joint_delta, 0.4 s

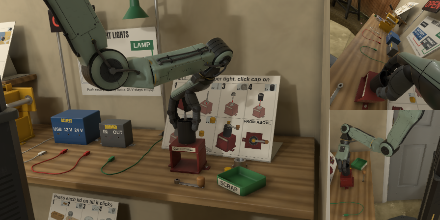R joints 23 15 81 37 -107 -102, 516 -67 152, 1 1 -100, 6 100 1, 51, tips 20 20 149, 31 90 150, 8 90 150, -14 52 67. Torso joints 830. Camera -367 -731 494, 74 63 -25, 63 -77 -8

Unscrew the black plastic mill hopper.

R494511486493488486499t500499500i500501500m500501500r500500500
